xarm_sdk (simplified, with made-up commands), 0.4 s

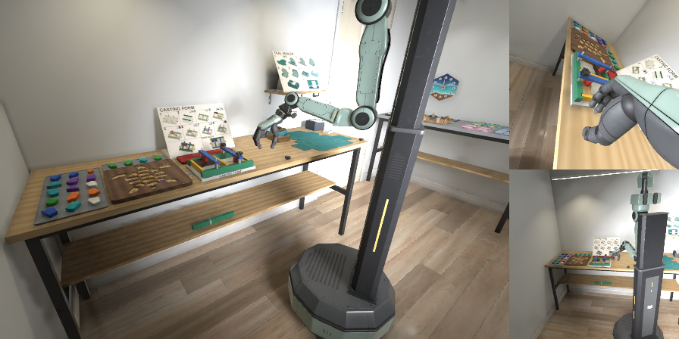R 475 75 110, 2 2 -100, 83 55 3, 45, tips 19 24 149, 30 88 150, 8 88 149, -13 48 79. Base. Camera -40 1166 488, 43 -81 -39, -88 -47 1
arm.set_servo_cartesian([474.8, 75.2, 110.1, 178.4, -0.2, 123.7])
arm.set_gripper_position(333)
arm.move_thumb(19.0, 24.0, 148.6)
arm.move_index(30.5, 88.4, 149.5)
arm.move_middle(7.9, 88.1, 149.4)
arm.move_ring(-13.5, 48.0, 79.3)
base.move(0.0, 0.0, 0.0)

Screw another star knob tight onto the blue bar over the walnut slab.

arm.set_servo_cartesian([441.3, 12.5, 89.4, 178.4, 0.1, 139.5])
arm.set_gripper_position(337)
arm.move_thumb(18.7, 23.7, 148.8)
arm.move_index(30.4, 88.2, 149.5)
arm.move_middle(7.9, 88.7, 149.8)
arm.move_ring(-13.5, 48.0, 79.4)
